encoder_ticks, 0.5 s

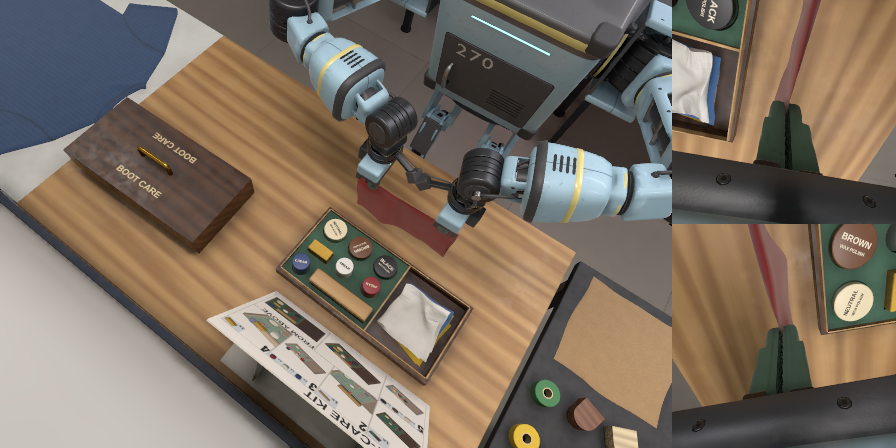R joints 111 27 -95 103 -89 86 -13, 457 -83 164, 1 0 -100, 100 0 1, 2. L joints 125 26 -111 103 101 -74 -17, 459 99 166, 0 1 -100, -100 1 0, 2. Torso joints 465. Base. Camera 923 76 969, -37 -19 -91, -56 82 6
3315,2350,968,3220,1033,3021,1895,2,3467,2341,781,3223,3197,1211,1851,2,465,0,0,2048

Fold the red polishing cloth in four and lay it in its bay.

3315,2351,967,3219,1033,3021,1893,0,3467,2340,781,3221,3197,1210,1850,5,465,-1,58,2048
